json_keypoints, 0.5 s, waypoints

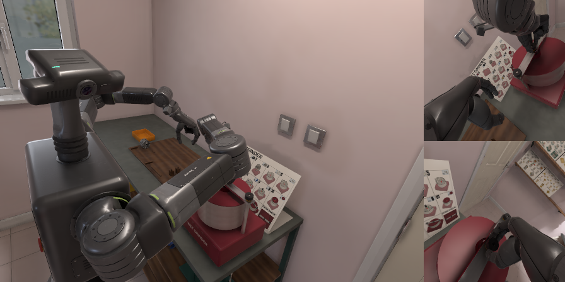R 492 11 287, -1 0 -100, 19 -98 0, 23, tips 16 28 124, 24 67 126, 5 65 125, -10 40 63, -21 39 57. L 462 259 347, 0 0 -100, -88 48 0, 41, tips 15 -19 124, 24 -75 126, 7 -75 125, -10 -40 66, -22 -39 60. Base. Camera -61 -550 812, 58 70 -43, 79 -60 8
{"right": {"points": [492.4, 10.9, 407.3, 487.4, 31.7, 287.3, 495.7, -10.5, 287.3], "thumb": [16.1, 28.0, 123.6], "index": [24.2, 66.6, 125.7], "middle": [5.5, 65.5, 124.5], "ring": [-9.9, 40.2, 63.5], "little": [-21.2, 39.3, 57.0]}, "left": {"points": [461.7, 258.8, 467.3, 435.1, 273.6, 347.3, 488.5, 244.3, 347.3], "thumb": [15.1, -18.9, 124.4], "index": [23.7, -74.9, 125.6], "middle": [6.5, -74.8, 125.2], "ring": [-9.9, -40.1, 66.2], "little": [-21.6, -39.4, 59.9]}, "base": [0.0, 0.0, 0.000]}

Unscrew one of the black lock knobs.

{"right": {"points": [491.2, 10.8, 407.5, 477.4, 14.6, 287.6, 504.4, 7.4, 287.5], "thumb": [16.8, 48.3, 117.0], "index": [22.1, 53.0, 121.6], "middle": [5.4, 56.2, 120.7], "ring": [-9.9, 40.2, 58.9], "little": [-20.8, 40.0, 53.4]}, "left": {"points": [461.8, 258.1, 467.4, 434.9, 273.2, 347.6, 487.9, 244.0, 347.3], "thumb": [15.3, -18.7, 124.4], "index": [23.8, -75.0, 125.6], "middle": [5.8, -74.5, 125.4], "ring": [-10.5, -40.1, 66.6], "little": [-20.8, -38.6, 60.0]}, "base": [0.0, 0.4, 0.000]}
